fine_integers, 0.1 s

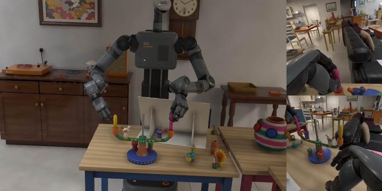R 520 -228 155, -8 57 -82, 99 16 1, 39, tips 17 19 124, 26 75 125, 6 75 125, -13 40 67. L 677 117 230, 28 -41 -87, -90 -42 -10, 10, tips 17 -34 123, 25 -62 125, 6 -59 125, -14 -42 56. Base. Camera 2115 69 754, -96 -7 -28, -8 100 3
51954,-22752,15488,-17026,-20028,-5548,3902,1675,1926,12390,2606,7470,12471,560,7485,12473,-1310,4028,6701,67735,11749,23005,23899,-15729,7101,1001,1733,-3376,12289,2483,-6161,12461,560,-5893,12482,-1353,-4249,5613,0,0,0

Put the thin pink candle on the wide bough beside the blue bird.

51957,-22751,15486,-17027,-20028,-5546,3931,1684,1965,12392,2592,7465,12467,560,7402,12466,-1292,4022,6774,67749,11742,22390,23895,-15707,7101,0,2281,-6499,10872,2380,-4428,11746,560,-4202,11560,-1341,-4253,5605,-1,1,-4
